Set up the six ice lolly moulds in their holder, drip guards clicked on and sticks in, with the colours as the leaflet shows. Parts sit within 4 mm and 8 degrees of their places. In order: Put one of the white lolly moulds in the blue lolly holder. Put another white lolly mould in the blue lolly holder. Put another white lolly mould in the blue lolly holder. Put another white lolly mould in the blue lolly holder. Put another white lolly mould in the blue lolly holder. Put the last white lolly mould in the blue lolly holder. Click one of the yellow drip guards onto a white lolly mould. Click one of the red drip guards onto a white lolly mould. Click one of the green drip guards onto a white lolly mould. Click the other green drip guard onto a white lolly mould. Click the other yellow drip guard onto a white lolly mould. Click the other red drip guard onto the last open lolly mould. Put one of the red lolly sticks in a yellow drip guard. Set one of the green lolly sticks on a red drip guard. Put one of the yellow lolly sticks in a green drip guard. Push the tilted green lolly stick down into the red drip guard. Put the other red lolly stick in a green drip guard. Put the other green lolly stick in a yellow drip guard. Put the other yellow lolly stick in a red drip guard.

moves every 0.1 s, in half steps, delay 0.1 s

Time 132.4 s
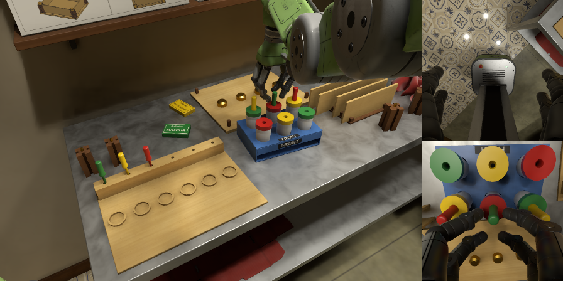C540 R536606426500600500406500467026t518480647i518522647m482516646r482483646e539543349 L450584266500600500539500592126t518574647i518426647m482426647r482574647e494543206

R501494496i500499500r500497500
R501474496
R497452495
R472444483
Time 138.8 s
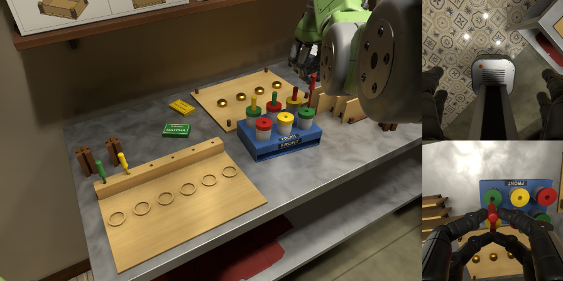C540 R556588416500600500406500467008t518488646i518513646m482506643r482494643e548545342 L450584266500600500539500592126t518574647i518426647m482426647r482574647e494543206

hold
R499504496i500493497
R495510495i500492497m500499500r500501500
R497514495
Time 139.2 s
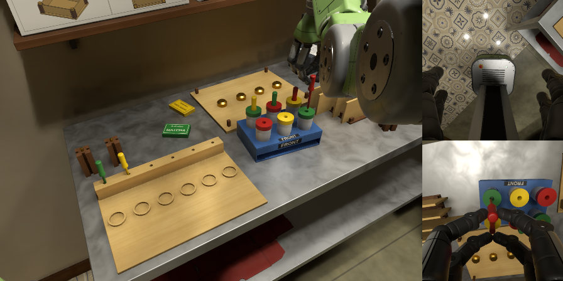C540 R555589416500600500406500467009t518488646i518513647m482507644r482492644e548545341 L450584266500600500539500592126t518574647i518426647m482426647r482574647e494543206

R498516498t500507498i500491497m500498500r500502500
R500510498t500507497
hold
Rt500506497i500492497m500499499r500501499
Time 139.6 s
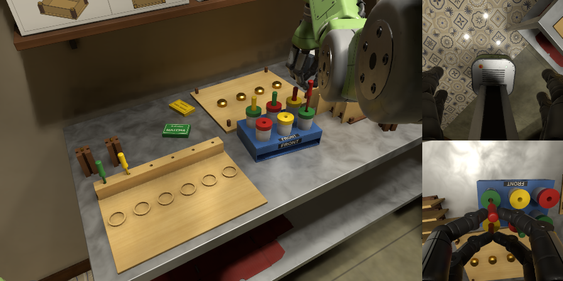C540 R555592416500600500406500467009t518488646i518513647m482507644r482493644e547547341 L450584266500600500539500592126t518574647i518426647m482426647r482574647e494543206

Rt500505498m500500499
R501500496m500501500r500499500
R502522498m500499500r500501500
R502544500t500506498i500491497
R502554500t500507497i500490496m500497499r500503499
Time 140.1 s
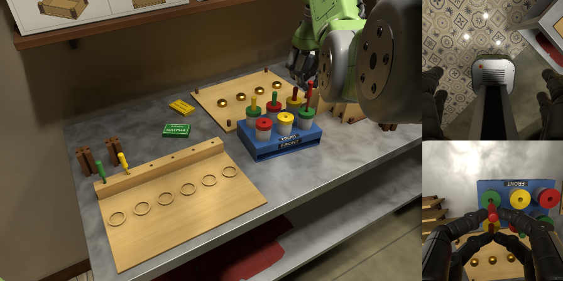C540 R555594416500600500406500467009t518488646i518513647m482508644r482492644e547547341 L450584266500600500539500592126t518574647i518426647m482426647r482574647e494543206

R504550503t500506498i500491497
R502536498t500502499i500497499m500499500r500501500
R502518498t500499500i500501500m500501500r500499500
R501506496t500499500i500501500m500502500r500498500
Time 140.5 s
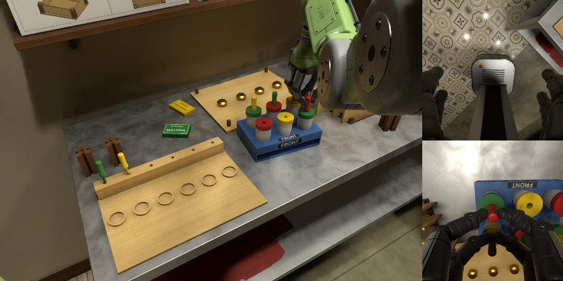C540 R555605417500600500406500467010t518487647i518513647m482507644r482493644e548550340 L450584266500600500539500592126t518574647i518426647m482426647r482574647e494543206

Rt500498500i500502500m500503500r500497500
Rt500498500i500503500m500503500r500497500
Rt500495500i500505500m500506501r500494501
Rt500494500i500506500m500509502r500491502
